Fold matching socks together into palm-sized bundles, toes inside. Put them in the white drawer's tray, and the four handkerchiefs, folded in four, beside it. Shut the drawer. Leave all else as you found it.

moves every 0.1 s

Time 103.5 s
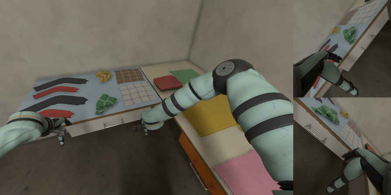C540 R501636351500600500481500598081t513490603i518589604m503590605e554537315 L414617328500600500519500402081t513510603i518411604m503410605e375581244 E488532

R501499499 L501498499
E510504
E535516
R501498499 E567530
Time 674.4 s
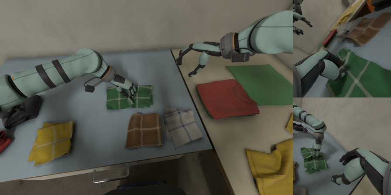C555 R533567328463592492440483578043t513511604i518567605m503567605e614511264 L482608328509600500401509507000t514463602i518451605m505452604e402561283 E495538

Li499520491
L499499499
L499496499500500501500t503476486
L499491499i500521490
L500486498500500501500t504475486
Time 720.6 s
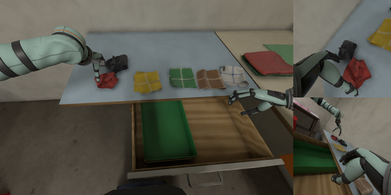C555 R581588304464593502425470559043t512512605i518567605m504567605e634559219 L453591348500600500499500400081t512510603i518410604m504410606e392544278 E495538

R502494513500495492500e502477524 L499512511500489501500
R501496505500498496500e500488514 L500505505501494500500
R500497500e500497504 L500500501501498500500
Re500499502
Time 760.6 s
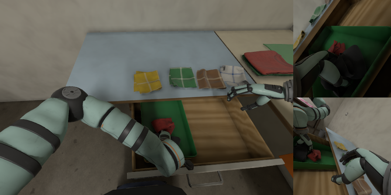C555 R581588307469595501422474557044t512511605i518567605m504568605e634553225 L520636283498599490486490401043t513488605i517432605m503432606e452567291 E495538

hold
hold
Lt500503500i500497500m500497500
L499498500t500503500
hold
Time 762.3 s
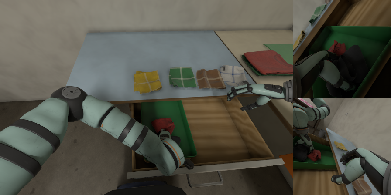C555 R581588307469595501422474557044t512511605i518567605m504568605e634553225 L520636284498599490486490401068t512501605i518421605m503421606e451567291 E495538

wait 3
Lt500503500i500498500m500497500
hold
Li500497500
hold
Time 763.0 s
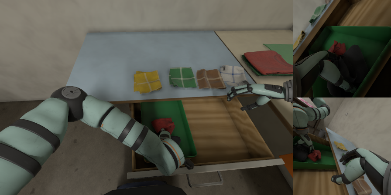C555 R581588307469595501422474557044t512511605i518567605m504568605e634553225 L520636284498599490486490401079t512507604i518414605m503415606e451566291 E495538

L499498500
L499497500
L499495499
L499494499
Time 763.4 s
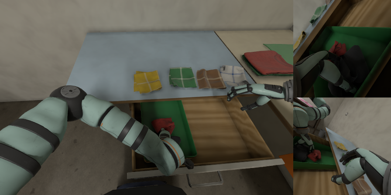C555 R581588307469595501422474557044t512511605i518567605m504568605e634553225 L520635284498599490486490401080t512507604i518414605m503415606e451566291 E495538

L500492499
L500489499
L499486500
L499484500
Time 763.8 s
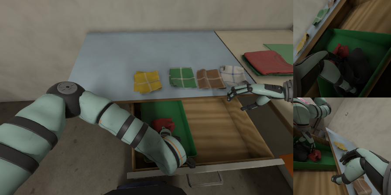C555 R581588307469595501422474557044t512511605i518567605m504568605e634553225 L520630284499599490486490401080t512507604i518414605m503415606e451563292 E495538

L499482500
L499481501
L498480501500501500500
L497478501500502500500
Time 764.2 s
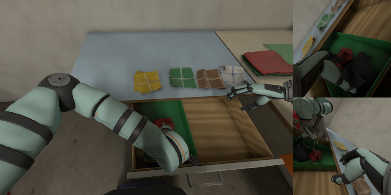C555 R581588307469595501422474557044t512511605i518567605m504568605e634553225 L520622285498599490485490402080t512507604i518414605m503415606e450558293 E495538

L496476501500504500500
L495475501500505500500
L494474502501505500500
L493474503501505500500
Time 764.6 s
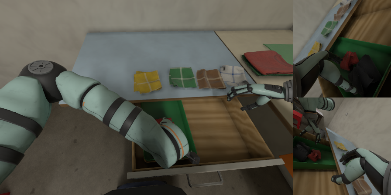C555 R581588307469595501422474557044t512511605i518567605m504568605e634553225 L517611286498600491478491403080t512507604i518414605m503415606e446550295 E495538

L492475503501506500500t500498501
L491477504501508500500t500494502i500503501m501501500
L488479505501510500500t500498500i500503500m501502500
L485480507501512499500t500494501i500503501e469502499
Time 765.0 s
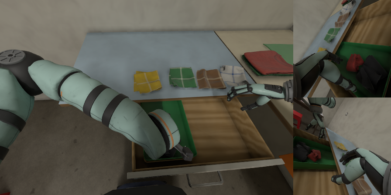C555 R581588307469595501422474557044t512511605i518567605m504568605e634553225 L513602289497600493465492407073t512503605i518417606m504416606e438544295 E495538

L481481509501514499500t500502499i500498499
L478482510500516500500t500500499i500499499m500502500
L476482512501517500500t500499499i500499499m500504500
L475482512501517499500i500499499
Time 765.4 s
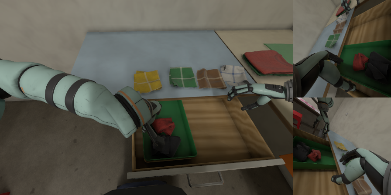C555 R581587306469595501422474557044t512511605i518567605m504568605e634553224 L504594294497600495443494418069t513502605i517420607m504419606e421545292 E495538

L474483513501517499500t500497500m500504500
L473485513501517499500
L473487514501517499500t500497501i500496499m499500500
L474488513501517500500t501486500i500502500m500504499
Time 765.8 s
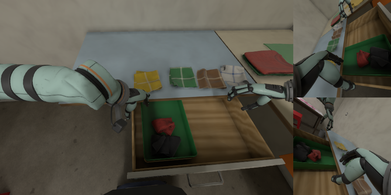C555 R581587306469595501422474557044t512511605i518567605m504568605e634553224 L492588300497600497424496436065t513499605i517420607m503422606e403546285 E495538

L476489512501517500500t500497500i500497499m500504500
L476490513501518499500i500503499
L476490514500518499500t500503499i500502498m500502500
L475491515500518499500
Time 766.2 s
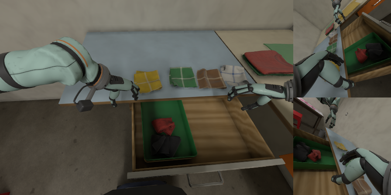C555 R581587306469595501422474557044t512511605i518567605m504568605e634553224 L482584307498600498409497458057t513495605i517425606m504426605e392547278 E495538

L474491515501519499500i500500499
L474492514501519499500t500490500m500504500
L476493513501518500500t500498500i500501499m500502500
L479494512500516500500i500503499
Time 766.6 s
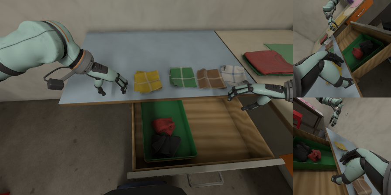C555 R581587306469595501422474557044t512511605i518567605m504568605e634553224 L471581313499600500401499485051t513490604i517425605m504428605e388548274 E495538

L484494509500515500500t500502500m500501500
L489496506501513499500i500503500
L494498503501509499500
L497498501
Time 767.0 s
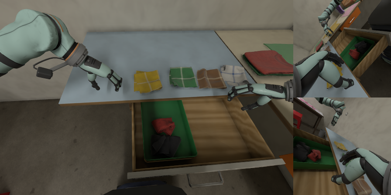C555 R581587306469595501422474557044t512511605i518567605m504568605e634553224 L468580316501600500400501502051t513492604i517429605m504429605e388550274 E495538

hold
L499499498500500501500
L499499498
hold
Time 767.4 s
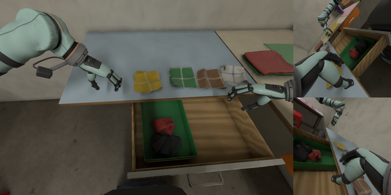C555 R581587306469595501422474557044t512511605i518567605m504568605e634553224 L467580316500600500400500502050t513492604i517429605m504429605e388549274 E495538

R501498500501499498500i500499500m500499500
R505498504504498496500
R510498509507497495500t500503500
R516499514508496494500t501507499i499496500m500498500
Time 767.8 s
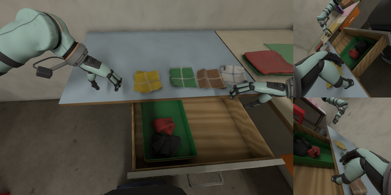C555 R585587310474596507419475552042t513512605i518567605m504567605e634553226 L467580316500600500400500502050t513492604i517429605m504429605e388549274 E495538

R522499520509496492500t500502500i500499500m500499500
R526499525509496491500t500506499i500495499m500497499
R528499527510495491500t500499500i500499500m500498500
R530499529511495491500t500499500
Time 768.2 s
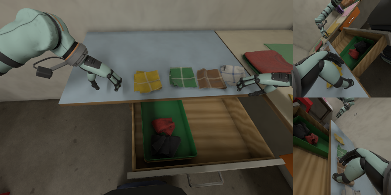C555 R597588322485597519412479542035t513517604i518563605m504564605e634553232 L467580316500600500400500502050t513492604i517429605m504429605e388549274 E495538

R529499530510496491500
R527499529510496492500t500499500
R525500527509496493500t500502500i500499500
R522501526508497494500t500507500i500496500m500498500
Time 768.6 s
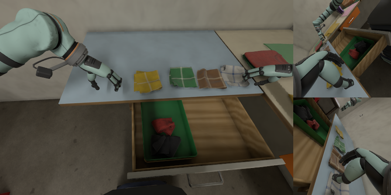C555 R610589335494595531407483534035t513516604i518563605m504564605e631556242 L467580316500600500400500502050t513492604i517429605m504429605e388549274 E495538

R520502527507497495500t500501500i500499500m500499500
R520503528506497496500t500505500i500496500m500498500
R520505530505497496500t500498500i500501500
R518507530504498497500
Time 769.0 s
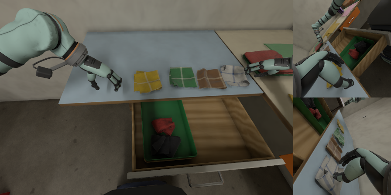C555 R619591348497592538405485527030t513519604i518561605m504562605e626561256 L467580316500600500400500502050t513492604i517429605m504429605e388549274 E495538

R516508527504498497500i500501500
R514509524504498497500
R510509518504498497500i500499500m500499500
R505508511503498497500
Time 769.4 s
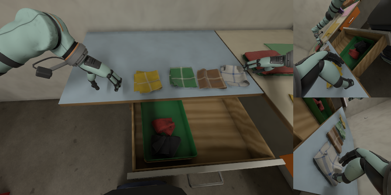C555 R625596358497590543404486523032t513517604i518561605m504561605e617562271 L467580316500600500400500502050t513492604i517429605m504429605e388549274 E495538

R502509505
R500510500
R499511498
R499512498
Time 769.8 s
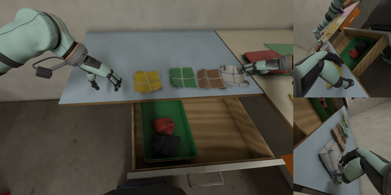C555 R626602359498590543403487522031t513517604i518561605m504561605e614563275 L467579316500600500400500502050t513492604i517429605m504429605e388549274 E495538

R498511499
R498510499
R499508498
R498505498
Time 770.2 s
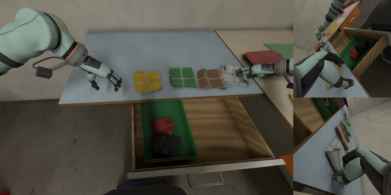C555 R626606359498590543403487522031t512517604i518561605m504561605e613565276 L467580316500600500400500502050t513492604i517429605m504429605e388549274 E495538

R498502498
Rt501500500
hold
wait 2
Rt501501500i500499500
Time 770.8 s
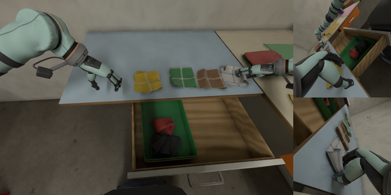C555 R626607360499590543403488523031t512517604i518561605m504561605e613565276 L467580316500600500400500502050t513492604i517429605m504429605e389549274 E495538

R498501498t502506499i500496499m500498499
R497501498t502514497i500491498m500495499
Rt503519495i500488497m500494498
R497500499501500501500t504525492i499485496m500492498
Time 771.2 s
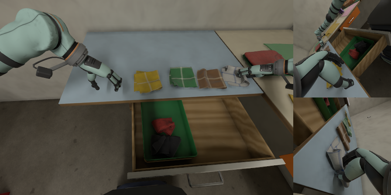C555 R625607359499590543403488523011t513530601i518552603m504556604e613565275 L467580316500600500400500502050t513492604i517429605m504429605e388549274 E495538

Rt504522492i499485495m500491498
R498498498500500501500t502514495
R498498498t502509497i500491497m500494499
R497499499t501507498i500492498
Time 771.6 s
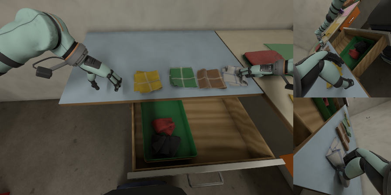C555 R625607359498590544403487523001t514537600i517549603m504551603e613566275 L467579316500600500400500502050t513492604i517429605m504429605e388549274 E495538

R497499499t501504500i500493499m500497500
R497499499500500501500t500503500i500494499
Rt500502500i500495499m500497500
R497500499t500501500i501496499
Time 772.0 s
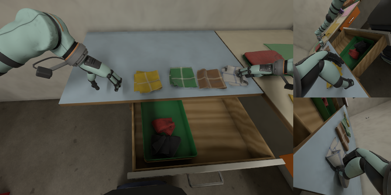C555 R625607360497590544404486522002t513535602i517548604m504551604e612565276 L467580316500600500400500502050t513492604i517429605m504429605e388549274 E495538

hold
R497500498t500503499
Rt500506498i500495498m500497499
R498500499t501511496i499492497m500495498
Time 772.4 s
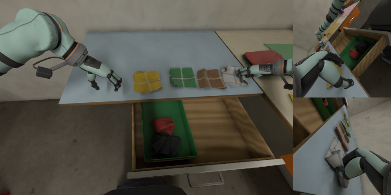C555 R624607360497590544404486523002t513534602i518547604m504549604e613566275 L467580316500600500400500502050t513492604i517429605m504429605e389549274 E495538

R498500499500500501500t501515494i499490496m500494498
Rt502520491i499487494m500493497
R497500499t503522489i500484493m500492497
R497500499501500500500t503524487i500483492m500491496
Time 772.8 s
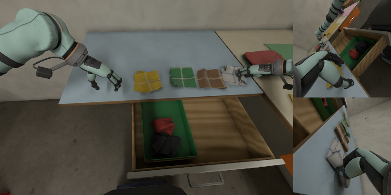C555 R624607360496590544404485523000t512535602i514547604m503548604e612566276 L467580316500600500400500502050t513492604i517429605m504429605e389549274 E495538

Rt504524487i501482492m501491496
R499499498500500500500i502481491m501491496
Rt503525487m501490496
Rt503525486
Rt503526486i499481491m500490495
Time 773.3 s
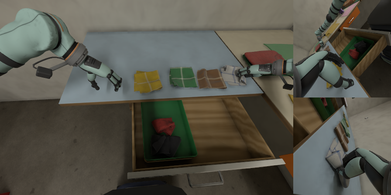C555 R624607360496589544404484522000t513535603i517547605m503548605e613566275 L467580316500600500400500502050t513492604i517429605m504429605e389549274 E495538

hold
Rm501490495
Ri499480490m501489495
R499499498500500499500
R499496498
R499492499499500498500t503527485
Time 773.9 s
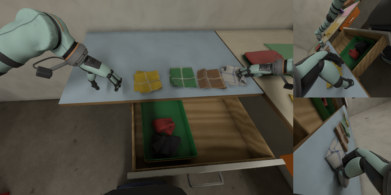C555 R624606360497590544404485522000t514534603i518547605m504547605e613566274 L467580316500600500400500502050t513492604i517429605m504429605e388549274 E495538

R499487499499500497500i498480490
R498484498500500497500t502521490i498484493m500492496
R498482497500500497500t501514495i499489496m500494498
R497481497t500512496i498491497m500495498
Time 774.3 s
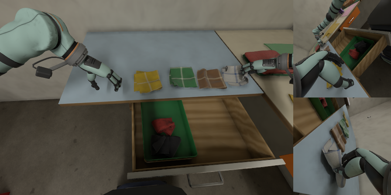C555 R623600360501590543403490523000t515533603i521546605m504547605e615564273 L467579316500600500400500502050t513492604i517429605m504429605e388549274 E495538

R494481497499500498500
R492479496499500497500i497490496
R490477494500500497500e508491492
R490476493500500497500t501515494i499489495m500494497
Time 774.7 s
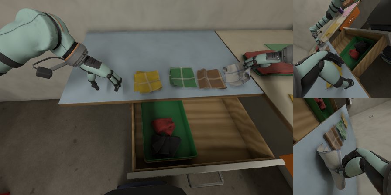C555 R620591358505590542403495523000t514534604i517546605m504547605e619561269 L467580316500600500400500502050t513492604i517429605m504429605e388549274 E495538

R491476492499499497500t501518492i499487494m500493497
R493476491498497498500t501516493i500488495
R495475490498496499500t501513495i500490496m500495498
R496474488498496499500
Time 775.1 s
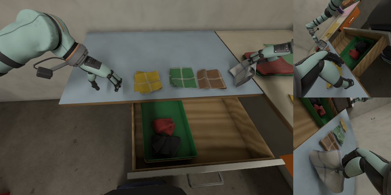C555 R618581355506591540402498519000t514533604i518546605m503547605e621556267 L467580316500600500400500502050t513492604i517429605m504429605e388549274 E495538

R496475487497496499500
R496480489497496500500
R498486493498497500500
R498492496
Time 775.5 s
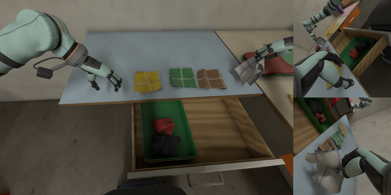C555 R617574351505593537401500514000t514533604i518546605m503547605e622552267 L467580316500600500400500502050t513492604i517429605m504429605e388549274 E495538

hold
hold
hold
hold
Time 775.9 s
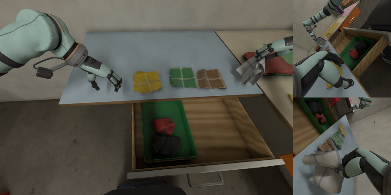C555 R617574351505593537401499514000t514533604i518546605m503547605e622551266 L467580316500600500400500502050t513492604i517429605m504429605e388549274 E495538

hold
hold
hold
hold
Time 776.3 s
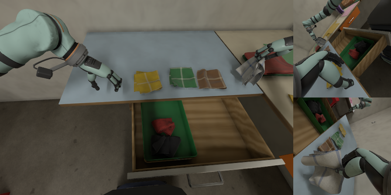C555 R617574351505593537401499514000t514533604i518546605m503547605e622552266 L467580316500600500400500502050t513492604i517429605m504429605e388549274 E495538

hold
hold
hold
hold
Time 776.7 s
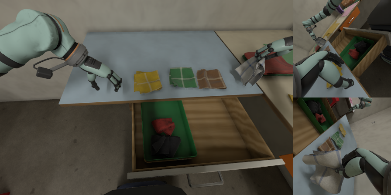C555 R617574351505593537401499514000t514533604i518546605m503547605e622552266 L467580316500600500400500502050t513492604i517429605m504429605e388549274 E495538

hold
hold
hold
hold
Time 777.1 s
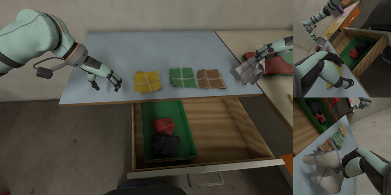C555 R617574351505593537401499514000t514533604i518546605m503547605e622552266 L467580316500600500400500502050t513492604i517429605m504429605e388549274 E495538

hold
hold
hold
hold
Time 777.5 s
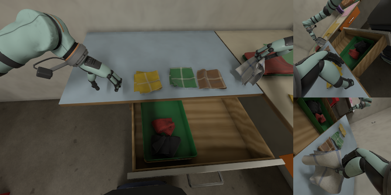C555 R617574351505593537401499514000t514533604i518546605m503547605e622552266 L467580316500600500400500502050t513492604i517429605m504429605e388549274 E495538

R497498493500499499500
R495498487500498499500
R491497479500497500500
R488498472500496501500t501516493i499488495m501494497
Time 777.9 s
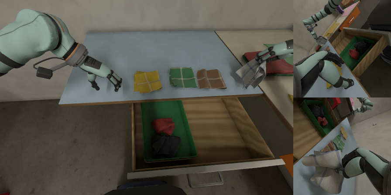C555 R614574345504593537401500511000t514533604i518546605m503547605e625551261 L467580316500600500400500502050t513492604i517429605m504429605e388549274 E495538

R486498467500496501500t501520491i498486493m501493496
R485498465500496501500t502522489i498484492m501492495
R486499466499496500500t502525487i499482491m500491495
R486499468499496500500t504528485i501480490m500490495
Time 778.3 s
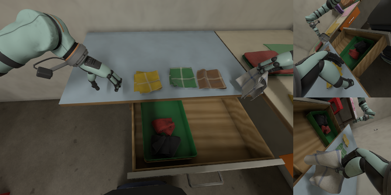C555 R608574331503593538400501505000t514534603i517547605m503546605e631547246 L467580316500600500400500502050t513492604i517429605m504429605e388549274 E495538

R487501470499496501500t503529484i498479489
R489505472499496501500
R489509472500496501500i499478489
R490513473500497501500m502489495
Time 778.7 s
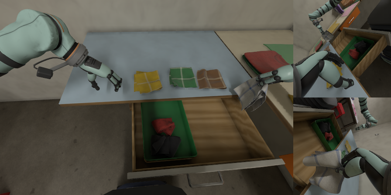C555 R603577319500592538400500500000t514534604i518547605m502546605e633550236 L467580316500600500400500502050t513492604i517429605m504429605e388549274 E495538

R491515476499497500500
R492517481499497500500
R494518488t504530483
R496518494t503527486i499479490m502490495e499508498
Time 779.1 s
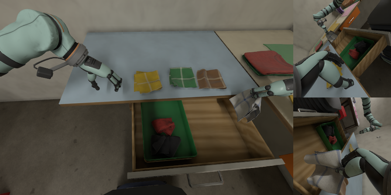C555 R600586313499593538400500497000t514534604i517547605m502545605e633558230 L467580316500600500400500502050t513492604i517429605m504429605e388550274 E495538

R498519498t502520491i499484493m502493497e499507500
R498521499t501514495i500488496m501495498
R498521499
R498520499i495491496m500494497
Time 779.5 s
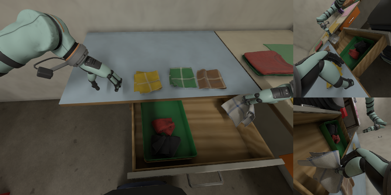C555 R599596313499593537400500497000t514532604i520545606m503546606e633563229 L467580316500600500400500502050t513492604i517429605m504429605e388549274 E495538

R499518499t500516494i497490496
R500517500
R500516501m501494497
R500515501i498489495
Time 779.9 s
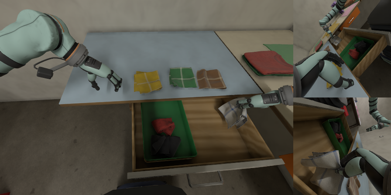C555 R600604314499593537400500497000t514533605i519545606m503546605e632568229 L467580316500600500400500502050t513492604i517429605m504429605e388549274 E495538

R500513502
R499511502
R499508501
R500505500
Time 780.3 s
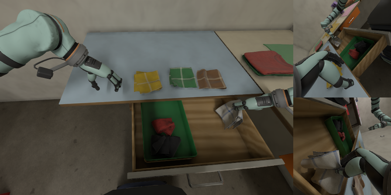C555 R600610315499593537400500497000t514533604i518545606m503546605e631571230 L467580316500600500400500502050t513492604i517429605m504429605e388549274 E495538

hold
hold
hold
hold
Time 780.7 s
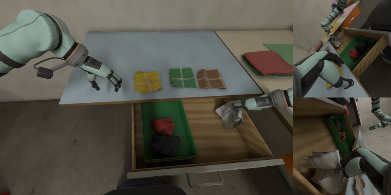C555 R600610315499593537400500497000t514533604i518545606m503546605e631572230 L467580316500600500400500502050t513492604i517429605m504429605e388549274 E495538

hold
hold
hold
hold
